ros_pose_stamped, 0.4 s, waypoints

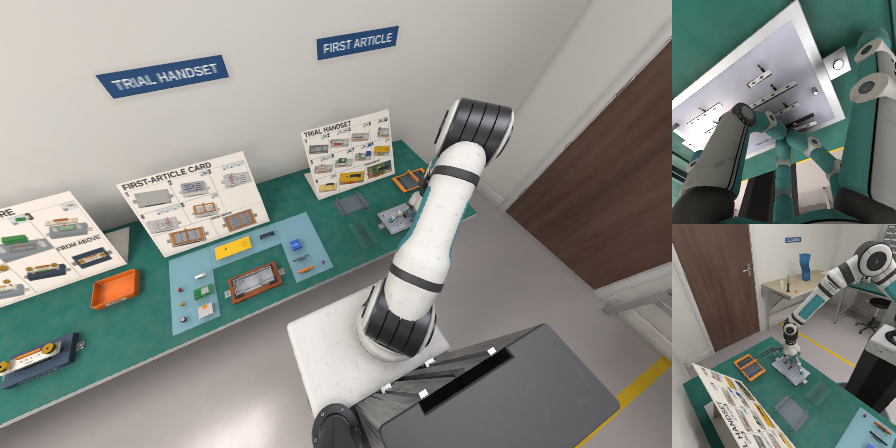R 403 -396 21, -2 5 -100, -100 -9 2, 3, tips 0 -9 132, 105 -35 135, 7 8 133, -6 7 133, -105 -35 135. Base. Camera 8 155 817, 52 -24 -82, -41 -91 0
pose: {position: {x: 0.4034, y: -0.3960, z: 0.0208}, orientation: {x: -0.739, y: 0.673, z: 0.024, w: 0.011}}
gripper: {position: 0.0033}
thumb: {thumb_x: 0.0000, thumb_y: -0.0093, thumb_z: 0.1323}
index: {index_x: 0.1053, index_y: -0.0345, index_z: 0.1355}
middle: {middle_x: 0.0070, middle_y: 0.0077, middle_z: 0.1328}
ring: {ring_x: -0.0062, ring_y: 0.0069, ring_z: 0.1328}
little: {little_x: -0.1054, little_y: -0.0347, little_z: 0.1352}
base: {forward: 0.0000, left: 0.0000, turn_left: 0.000}

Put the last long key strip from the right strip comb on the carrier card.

pose: {position: {x: 0.4026, y: -0.3965, z: 0.0170}, orientation: {x: -0.739, y: 0.673, z: 0.024, w: 0.012}}
gripper: {position: 0.0003}
thumb: {thumb_x: 0.0000, thumb_y: -0.0079, thumb_z: 0.1311}
index: {index_x: 0.1052, index_y: -0.0345, index_z: 0.1355}
middle: {middle_x: 0.0043, middle_y: 0.0062, middle_z: 0.1311}
ring: {ring_x: -0.0040, ring_y: 0.0060, ring_z: 0.1314}
little: {little_x: -0.1053, little_y: -0.0347, little_z: 0.1353}
